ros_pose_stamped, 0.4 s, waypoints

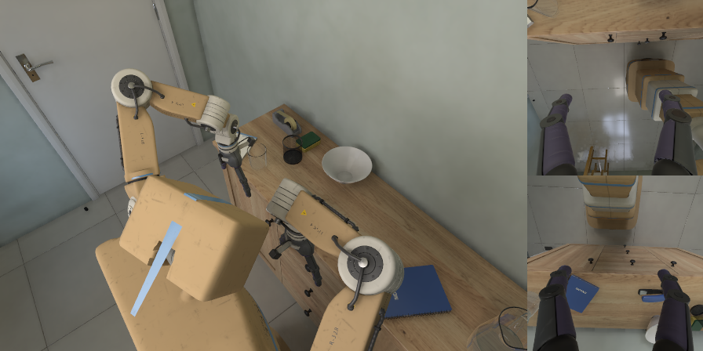R 282 36 256, 0 0 -100, 0 100 0, 126, tips 0 -74 146, 0 74 147. L 305 392 246, 0 0 -100, 0 -100 0, 126, tips 0 75 146, 0 -74 147. Camera -1 -316 1131, 33 57 -76, 81 -58 -8
right_pose: {position: {x: 0.2820, y: 0.0359, z: 0.2562}, orientation: {x: 0.000, y: -1.000, z: 0.000, w: 0.000}}
right_gripper: {position: 0.1261}
right_thumb: {thumb_x: 0.0000, thumb_y: -0.0744, thumb_z: 0.1461}
right_index: {index_x: 0.0000, index_y: 0.0736, index_z: 0.1468}
left_pose: {position: {x: 0.3052, y: 0.3920, z: 0.2462}, orientation: {x: 1.000, y: 0.000, z: 0.000, w: 0.000}}
left_gripper: {position: 0.1261}
left_thumb: {thumb_x: 0.0000, thumb_y: 0.0746, thumb_z: 0.1460}
left_index: {index_x: 0.0000, index_y: -0.0741, index_z: 0.1465}

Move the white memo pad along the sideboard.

right_pose: {position: {x: 0.2818, y: 0.0355, z: 0.2560}, orientation: {x: 0.000, y: -1.000, z: 0.000, w: 0.000}}
left_pose: {position: {x: 0.3101, y: 0.3984, z: 0.2489}, orientation: {x: 1.000, y: 0.009, z: 0.013, w: 0.003}}
